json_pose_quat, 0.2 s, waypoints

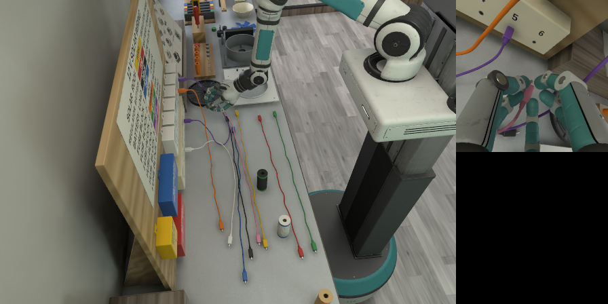R 593 -303 129, 77 -15 -62, -37 -90 -24, 22, tips 0 -19 147, 18 -6 146, 11 15 147, -11 16 147, -19 -7 147. Base. Camera 561 767 1059, -1 -65 -76, -100 8 -5
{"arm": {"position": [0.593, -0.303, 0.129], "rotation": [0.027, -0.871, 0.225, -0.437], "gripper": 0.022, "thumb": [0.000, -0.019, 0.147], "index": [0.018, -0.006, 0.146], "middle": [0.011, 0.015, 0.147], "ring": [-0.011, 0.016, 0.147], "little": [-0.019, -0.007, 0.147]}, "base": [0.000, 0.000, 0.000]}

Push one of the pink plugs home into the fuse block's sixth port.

{"arm": {"position": [0.623, -0.306, 0.119], "rotation": [0.054, -0.883, 0.171, -0.434], "gripper": 0.008, "thumb": [0.000, -0.020, 0.147], "middle": [0.011, 0.014, 0.147], "ring": [-0.012, 0.003, 0.142], "little": [-0.013, 0.007, 0.141]}, "base": [0.000, -0.001, 0.000]}
